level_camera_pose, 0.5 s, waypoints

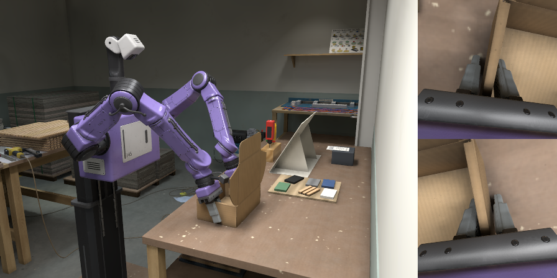R 27 549 1111, 34 92 -18, -47 0 -88, 24. L 136 551 1314, 34 93 -14, -46 3 -89, 25. Base. Camera 574, 0 23 97, 100 1 0
R507637528534592482453500412024 L534638579534593486454503411025 B500500500

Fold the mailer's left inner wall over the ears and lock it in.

R508636527536591480452500412024 L535636578536591480452500412024
